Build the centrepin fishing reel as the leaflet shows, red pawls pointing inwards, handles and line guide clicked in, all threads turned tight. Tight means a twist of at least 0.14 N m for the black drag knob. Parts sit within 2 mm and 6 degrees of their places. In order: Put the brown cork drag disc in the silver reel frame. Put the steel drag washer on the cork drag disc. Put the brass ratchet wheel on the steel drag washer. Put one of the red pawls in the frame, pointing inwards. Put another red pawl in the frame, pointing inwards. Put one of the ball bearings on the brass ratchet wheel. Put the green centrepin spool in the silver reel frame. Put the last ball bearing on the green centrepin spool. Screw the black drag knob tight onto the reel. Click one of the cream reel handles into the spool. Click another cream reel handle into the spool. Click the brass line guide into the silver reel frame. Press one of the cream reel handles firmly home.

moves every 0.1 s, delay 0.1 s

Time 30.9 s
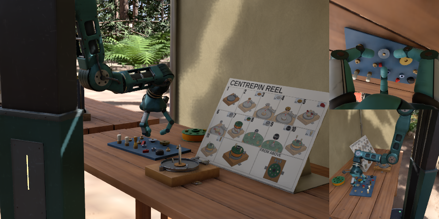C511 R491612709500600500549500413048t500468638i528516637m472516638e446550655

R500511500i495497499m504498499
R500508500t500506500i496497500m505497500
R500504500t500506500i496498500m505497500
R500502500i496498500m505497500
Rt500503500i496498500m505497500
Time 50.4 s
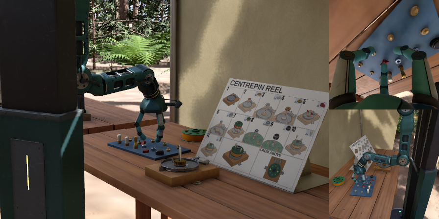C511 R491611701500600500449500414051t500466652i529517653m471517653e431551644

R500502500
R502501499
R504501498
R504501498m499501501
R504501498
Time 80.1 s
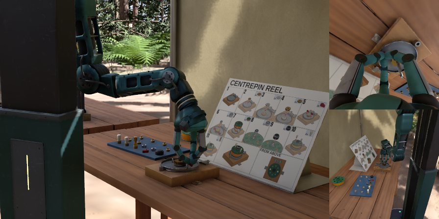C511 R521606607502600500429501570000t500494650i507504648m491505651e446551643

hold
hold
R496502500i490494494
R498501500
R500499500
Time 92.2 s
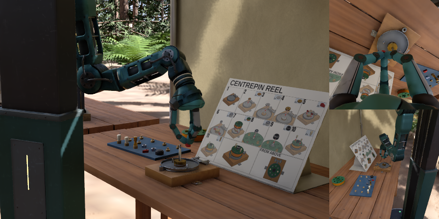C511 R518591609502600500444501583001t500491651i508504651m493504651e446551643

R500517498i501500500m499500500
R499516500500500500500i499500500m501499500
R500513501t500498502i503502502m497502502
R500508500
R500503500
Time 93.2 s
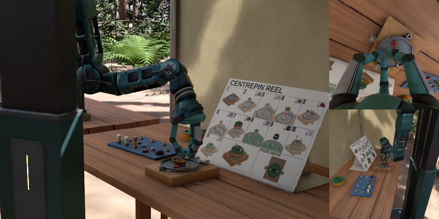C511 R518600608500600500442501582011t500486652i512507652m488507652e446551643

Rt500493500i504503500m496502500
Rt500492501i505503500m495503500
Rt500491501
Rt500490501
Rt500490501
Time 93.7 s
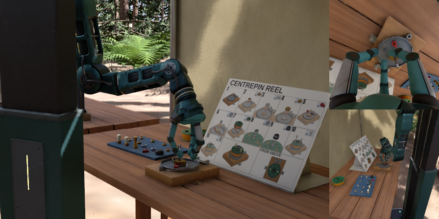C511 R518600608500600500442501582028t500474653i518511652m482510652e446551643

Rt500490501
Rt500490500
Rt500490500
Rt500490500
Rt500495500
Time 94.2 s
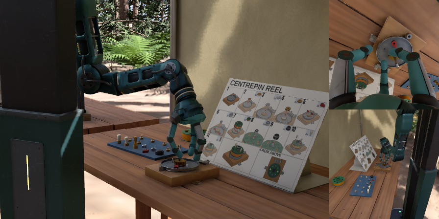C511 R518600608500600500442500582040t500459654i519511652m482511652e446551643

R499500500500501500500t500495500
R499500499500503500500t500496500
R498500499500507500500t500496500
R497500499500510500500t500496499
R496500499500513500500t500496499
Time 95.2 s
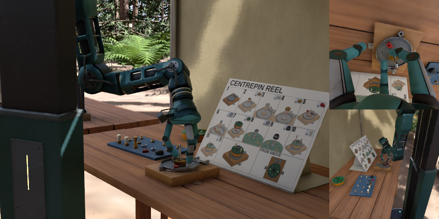C511 R515600606501600500477500597049t500445652i519511652m482511652e447550643

R494500498500519500500
R493500497500519500500
R493500497500519500500
R494502497500518500500
R495503498500515501500
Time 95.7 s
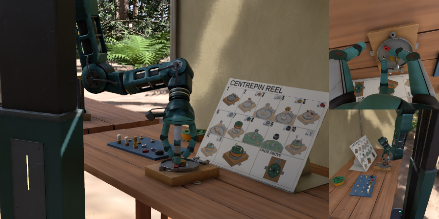C511 R511601605501600500512500599050t500444653i519511652m482511652e450550642

R496503499500512501500
R497503499500509500500
R498504499500507500500
hold
R499501500
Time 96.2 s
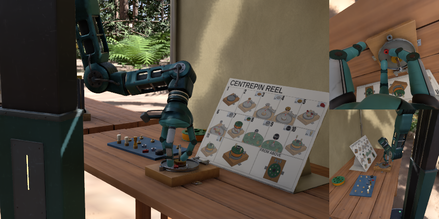C511 R510602604500600500530500595050t500444653i519511652m482511652e452550641

hold
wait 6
R500502498
R501505496
R501509497
R500512499
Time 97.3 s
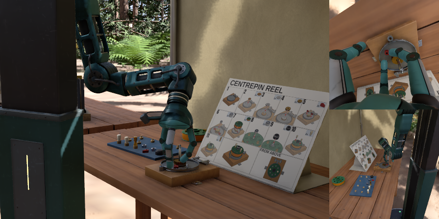C511 R509604603500600500530500595050t500444653i519511652m482511652e452549641

R499512500
R499509500
R500505500
hold
hold
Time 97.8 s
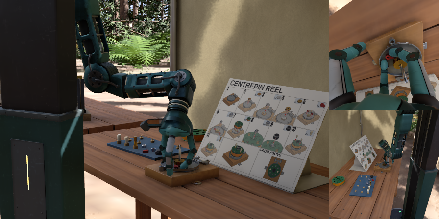C511 R510608603500600500530500595049t500444653i519511652m482511652e452549641

Ri498499500m502499500
hold
hold
Ri498499500m502499500
hold
Ri498499500m502499500
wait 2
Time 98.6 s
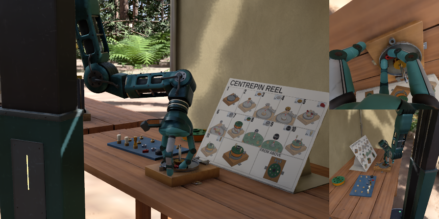C511 R510609603500600500530500595045t500444653i516509652m485509652e452549641

hold
R500500500
R500498500
R500496500i498499500m501499500
R500494500
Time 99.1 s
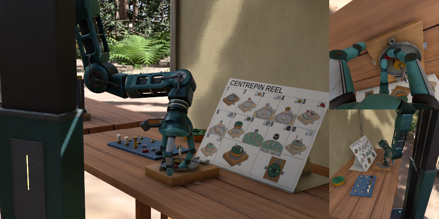C511 R510608603500600500530500595044t500444653i515509652m485508652e452549641

R500493500
R500495500
hold
Rm500500501
Ri502501500m498501500
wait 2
Ri502501500m498501500
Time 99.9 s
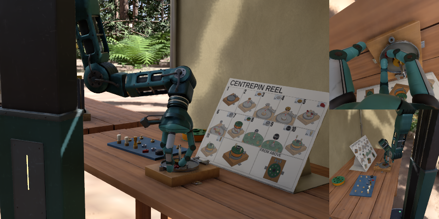C511 R509606603500600500530500595044t500444653i515509652m485509652e452549641

Ri502501500m498501500
Ri503501500m497501500
Ri503502501m497502501
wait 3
R500502500
R500504500
R500505500
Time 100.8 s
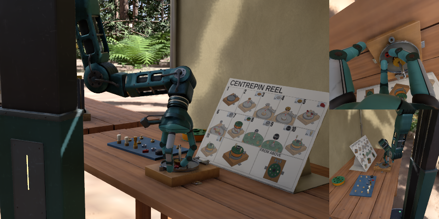C511 R510606603500600500530500595050t500444653i519511653m481511653e452549641

R500505500
R500504500
hold
hold
Rm500500499
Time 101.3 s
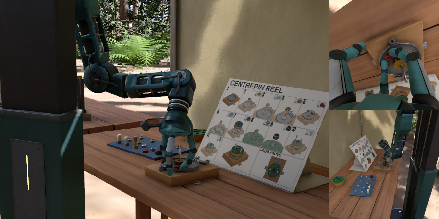C511 R510608603500600500530500595050t500444653i519511653m481511653e452549641

Ri496498501m504498501
hold
Rm504498501
Ri496498500m505497499
Ri495497499m506496498
Ri494497499
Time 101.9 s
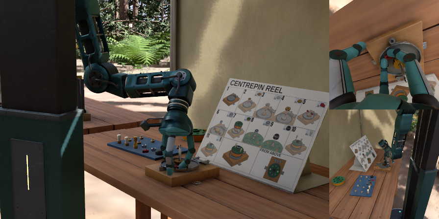C511 R510608603500600500530500595043t500444653i515508654m486508653e452549641

Ri493496497
Ri493496496m504498498
Ri494496497m505497497
Ri494497497m505497497
Ri495497497
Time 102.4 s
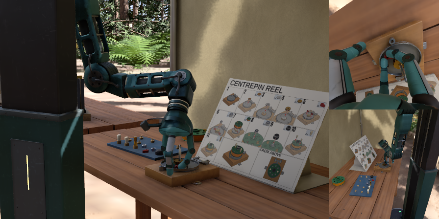C511 R510608603500600500530500595040t500444653i512507653m487507653e452549641

hold
Ri496498497m506497497
hold
R500499500
R500498500
R500496500
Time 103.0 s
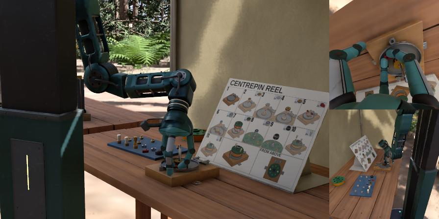C511 R510608603500600500530500595041t500444653i513508652m488507652e452549641

R500494500
R500492500
R500491500
R500492500
R500494500
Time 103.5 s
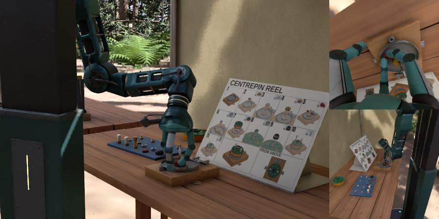C511 R510605603500600500530500595041t500444653i513508652m488507652e452549641

hold
hold
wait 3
R501499500500499500500
R502499500500497500500
R504500500500494500500
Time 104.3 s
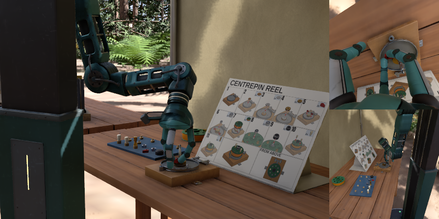C511 R510603603500600500530500595041t500444653i513508652m488507652e452549641

R506500501500490500500
R508500501500487500500
R510500502500484500500
R511500503500483499500
R511500504500482499500
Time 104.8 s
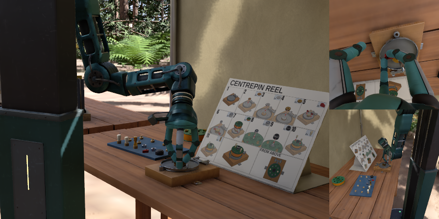C511 R514603604500600500507500600041t500444653i513508652m488507652e453549641

R509500504500483500500
R508500504500486500500
R506501503500490500500
R504501503500493500500
R502500502501495499500
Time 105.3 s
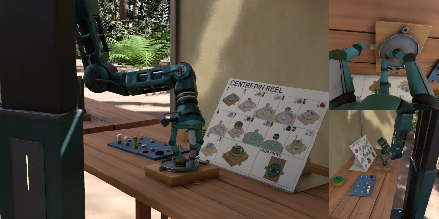C511 R518604605500600500482500598041t500444653i513508652m488507652e452550642

R501500501
hold
hold
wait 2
R500500500500500501500
hold
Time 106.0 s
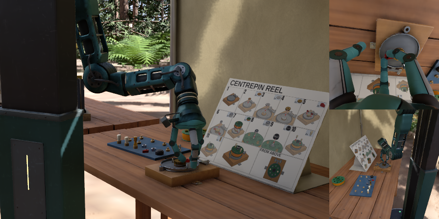C511 R519604606501600500479500598041t500444653i513508652m488507652e451550642

hold
R499502499502499497500
R499504498503499495500
R499506498503500496500
R499507499
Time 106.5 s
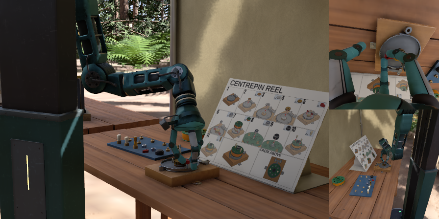C511 R519605605504600503478498597041t500444653i513508652m488507652e450550642

R499508500500500500500
R500508501
hold
R500502500
hold
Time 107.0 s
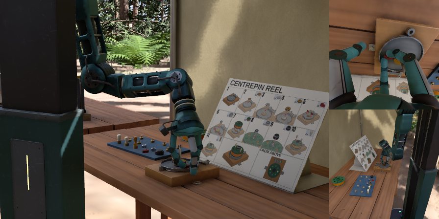C511 R519608605505600504478497597041t500444653i513508652m488507652e450550642

hold
hold
Ri504502500m496502500
hold
hold
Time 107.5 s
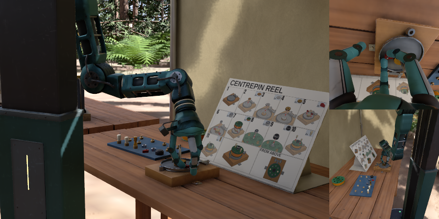C511 R519608605505600504478497597043t500444653i515508652m486508652e450550642

Ri504502500m496502500
Rm497502500
Ri502501500
hold
hold
hold
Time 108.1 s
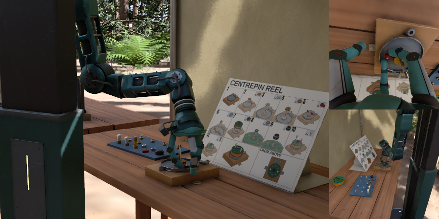C511 R519608605505600504478497597050t500444653i519511652m482511652e449550642

R500498500
R500494500
R500490500499500501500
R500487500498500502500
R501484500498500503500
R501484501498500503500
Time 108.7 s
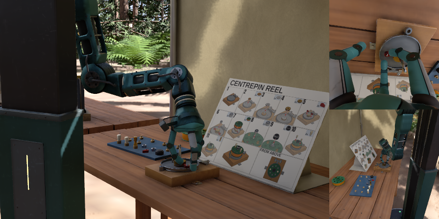C511 R518604605503600502478498598050t500444653i519511652m481511652e450550642

R500487500498500502500
R500492500
R500496500
hold
hold
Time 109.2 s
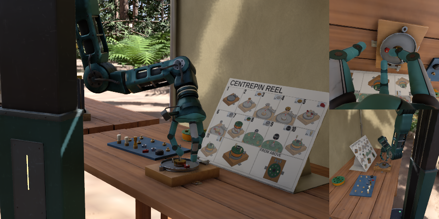C511 R519599605500600500478500598050t500444653i519511652m481511652e452550642

R500500500
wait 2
R500499500
R500497500
R500493500
R500489501
R499487502
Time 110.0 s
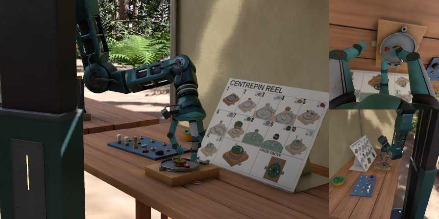C511 R518597605500600500478500598050t500444653i519511652m481511652e452550641

R497488505499499499500
R494489512499499496500
R490491521498499493500
R484495532498498492500
R479498542498498491500
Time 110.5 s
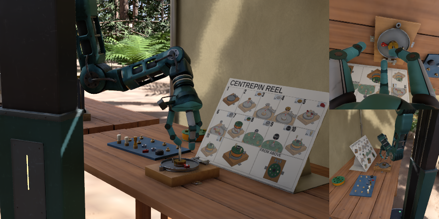C511 R517591610506600498477503597050t500444653i519511652m481511652e447551644

R475500551499497491500
R473500556500497492500
R473501558502497495500
R473502558504497499500
R474507559504496503500
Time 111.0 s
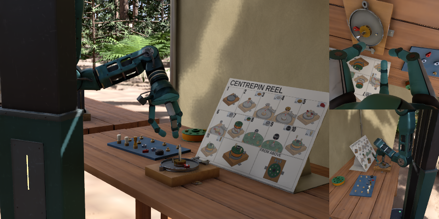C511 R504591637521598496473509596050t500444653i519511652m481511652e425551645

R475512559504496507500
R476519554503497509500
R479525549501498511500
R483528539500498511500
R488527530499498510500
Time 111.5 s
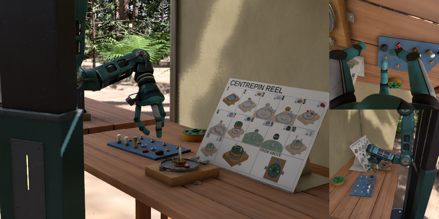C511 R491598666510599501467502594050t500444653i519511652m481511652e428551642

R493523519500499507500
R497516510500500504500
R499508503
R500503501
hold
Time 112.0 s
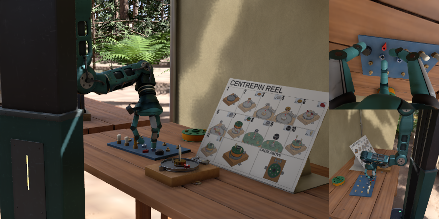C511 R487608675500600500466500594050t500444653i519511652m481511652e434552646

hold
hold
Rt500512500m496502499
Rt500509501m494503501
Rt500508501m494504501
Rt500507501m493504501
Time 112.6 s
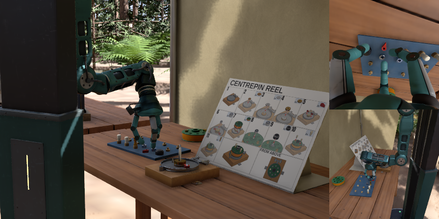C511 R487609675500600500466500594047t500453653i519511652m478513652e434552646

Rt500508501m494504501
Rt500509500m494504501
Rt500509500m493504501
Rt500509499m494504500
Rt500509499m494503500
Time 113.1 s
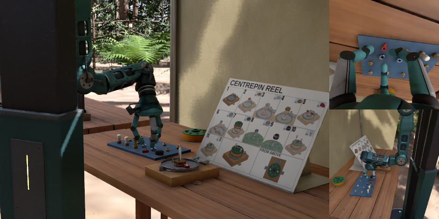C511 R487609675500600500466500594046t500465654i519511652m469518654e434552646

Rt500509499m494503500
Rt500508499m494503500
Rt500507499m494503499
R500501500m494503499
R500505500t500502500m494503499
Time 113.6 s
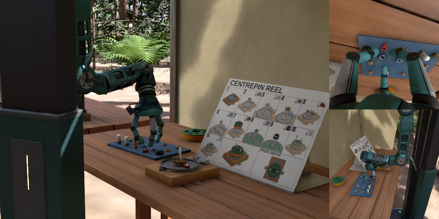C511 R487609675500600500466500594044t500477652i519511652m460523653e434552646

R500509499m493504499
R500511498m494504499
R500511498
R500509499m498501500
R501506500
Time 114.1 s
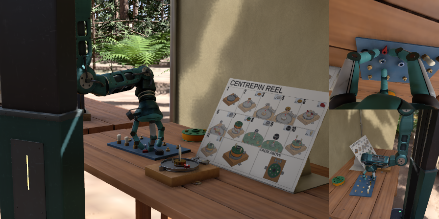C511 R487613675500600500466500594049t500478652i519511652m452528652e434552646

hold
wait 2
Rt500505501i496498501
hold
Rt500506500
Rt500507499i495497499
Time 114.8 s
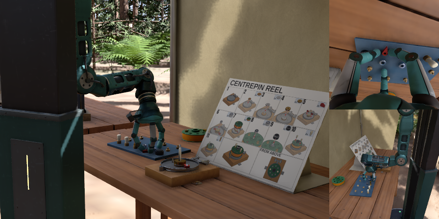C511 R488614675500600500466500594046t500482653i517510653m452528652e434552646

hold
Rt500503499
Ri495497498
Rt500501498i494497498
hold
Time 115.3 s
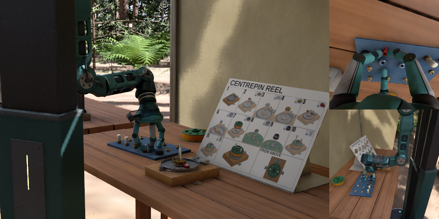C511 R488614675500600500466500594041t500486653i514508653m452528652e434552646

Rt500502497i494496498
Rt500503498i494496497
Rt500504499
hold
R500499500
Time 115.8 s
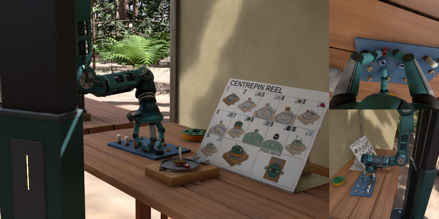C511 R488614675500600500466500594040t500485652i512507653m452528652e434552646

R500497500
R501491500501501499500
R502485499502502497500
R505476498503505493500
R508470496505508490500
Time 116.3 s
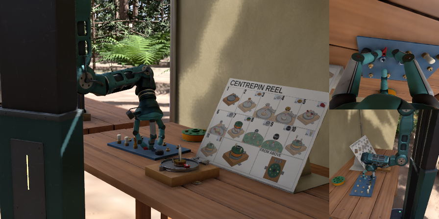C511 R488611675502600502467499594040t500485652i512507653m452528652e433552646

R513467495509512486500
R516467494511515483500
R519473493513518480500
R521480492514520479500
R523489491515521480500
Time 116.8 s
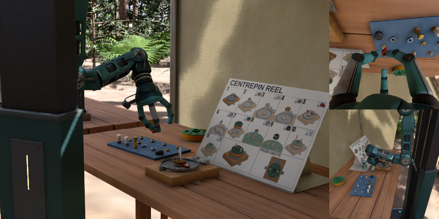C511 R496594672531594514489489599040t500485652i512507653m452528652e427551641

R524495491516522482500
R526499490517524486500
R527501490518525490500
R528501490519526494500
R528500489519527498500
